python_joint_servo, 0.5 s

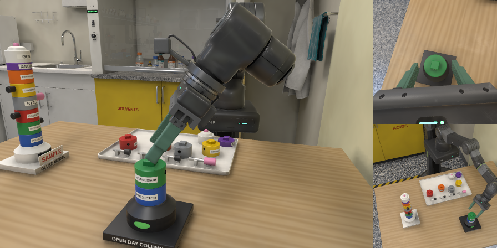R joints -1 76 19 -35 82 88, 842 -171 161, 7 -57 -82, -99 -12 0, 68. Torso joints 480. Base. Camera 1275 -80 331, -95 -8 -28, -9 100 1
arm.servo_j([-0.013, 1.332, 0.331, -0.618, 1.434, 1.532])
arm.gripper.move(0.068)
torso.move(0.480)
base.move(0.000, 0.000, 0.000)

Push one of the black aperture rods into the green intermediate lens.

arm.servo_j([0.001, 1.181, 0.639, -0.611, 1.299, 1.643])
arm.gripper.move(0.030)
